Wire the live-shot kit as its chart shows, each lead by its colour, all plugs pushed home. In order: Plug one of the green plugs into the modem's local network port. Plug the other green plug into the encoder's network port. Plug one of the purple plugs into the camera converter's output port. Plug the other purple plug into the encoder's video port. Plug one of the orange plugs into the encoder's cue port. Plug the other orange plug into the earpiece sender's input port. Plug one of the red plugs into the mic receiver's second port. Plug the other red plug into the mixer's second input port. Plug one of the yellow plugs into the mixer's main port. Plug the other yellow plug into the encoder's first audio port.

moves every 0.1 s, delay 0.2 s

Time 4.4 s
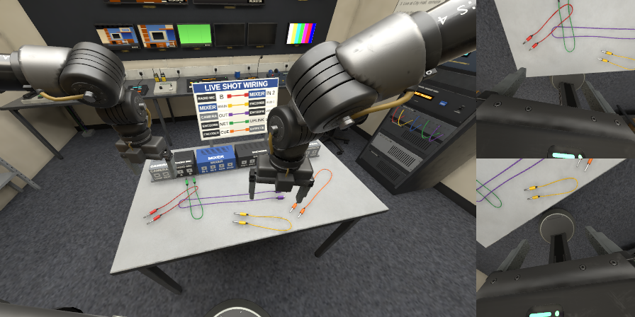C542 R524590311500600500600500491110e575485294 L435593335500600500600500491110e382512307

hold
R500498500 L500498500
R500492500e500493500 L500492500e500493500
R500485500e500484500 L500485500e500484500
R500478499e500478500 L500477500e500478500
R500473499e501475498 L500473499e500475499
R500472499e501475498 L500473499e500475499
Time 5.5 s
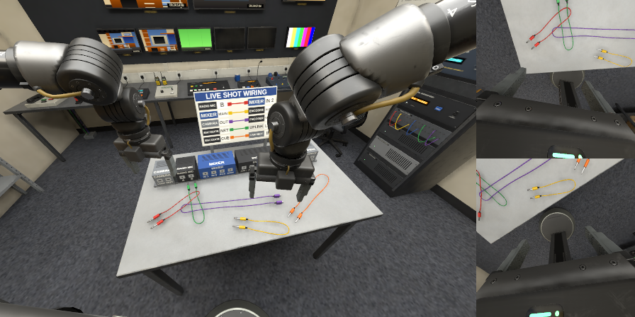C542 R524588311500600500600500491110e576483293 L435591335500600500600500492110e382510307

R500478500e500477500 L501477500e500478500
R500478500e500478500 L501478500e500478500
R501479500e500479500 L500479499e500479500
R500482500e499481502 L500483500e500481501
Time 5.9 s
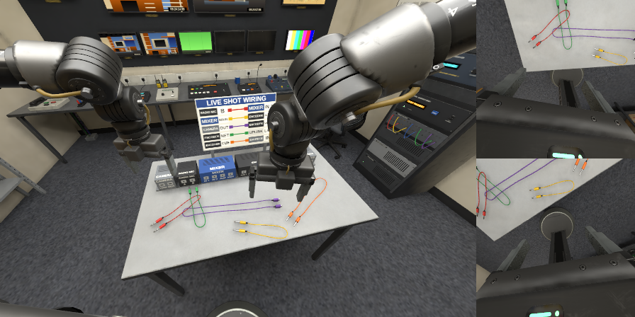C542 R524588311500600500600500491110e576483293 L435591335500600500600500492110e382510307

R500489500e498485504 L500489500e500485502
hold
hold
hold
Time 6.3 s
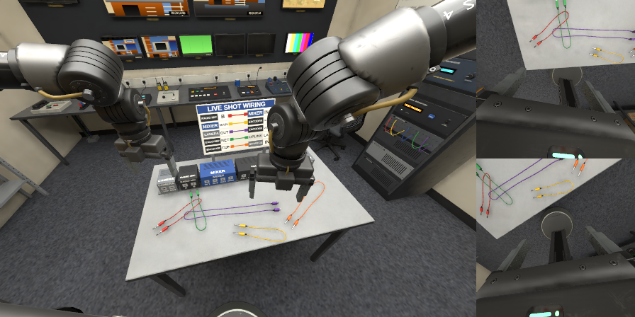C542 R524590311500600500600500491110e575485294 L435593335500600500600500491110e382512307

hold
hold
R503502499500505500460 L501507499496504501460e506499504
R506506499500512500460 L502518499492508502460e515497510
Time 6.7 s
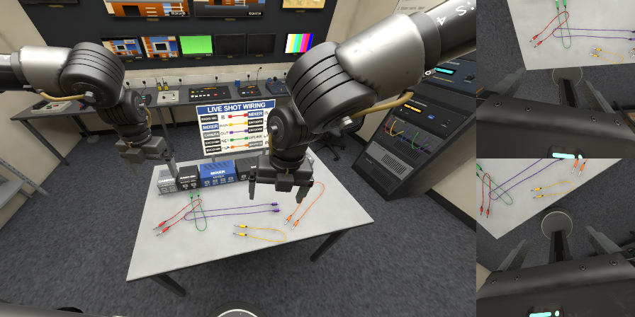C542 R524590311500600500600500491110e575485294 L435593335500600500600500491110e382512307

R510512499501520499460 L503531500487513503460e527498518
R514516500501525499460 L503541500484517504460e534507526
R517520499501531499460 L501553497485520505460e534521531
R519522498500535499465 L499561493489522504460e526536531
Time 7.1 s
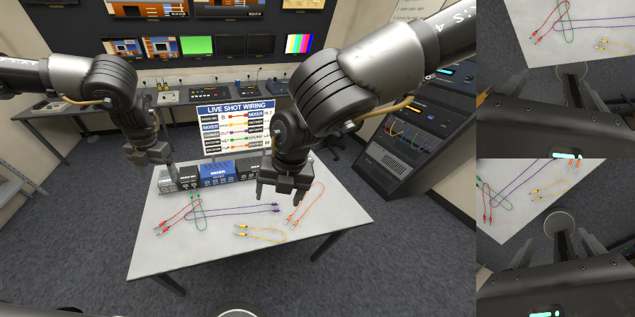C542 R526593311501600501596499472071e577488296 L436602335496599487598501478083e392513314

R519523497500538498500 L495565489496521502473
R518522497500538498500 L492564486503519498500
R517522496500537498500 L489563482510516494500e475549502
R517522496500537498500 L487562480515514489500e455558489
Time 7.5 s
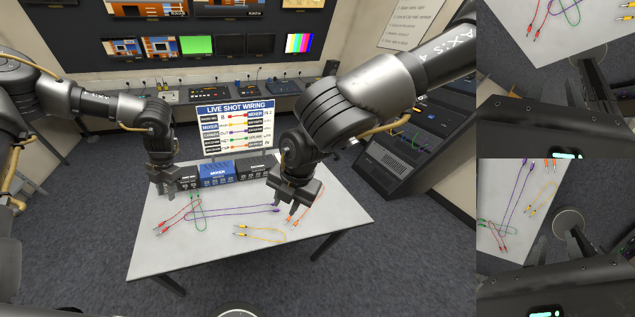C542 R535604310503600500566497425034e579493300 L434630331486597479585501448034e397529324

R518522496500537498500 L487562479519512484500e435569471
R519522497499538498500 L486560479522510480500e422570450
R518523497499537498500e518526513 L486551480522507479500
R518523497499537498500e521528513 L486541482520504481500
